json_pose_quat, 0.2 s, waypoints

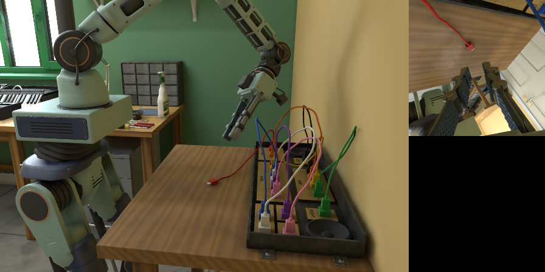R 438 32 126, -39 -59 -71, 57 -76 32, 24. Base. Camera 517 -849 384, -17 94 -29, 98 17 -1
{"arm": {"position": [0.438, 0.032, 0.126], "rotation": [0.254, 0.892, 0.238, -0.287], "gripper": 0.024}, "base": [0.000, 0.000, 0.000]}

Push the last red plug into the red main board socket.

{"arm": {"position": [0.432, 0.010, 0.092], "rotation": [0.205, 0.846, 0.336, -0.360]}, "base": [0.000, 0.000, -0.001]}
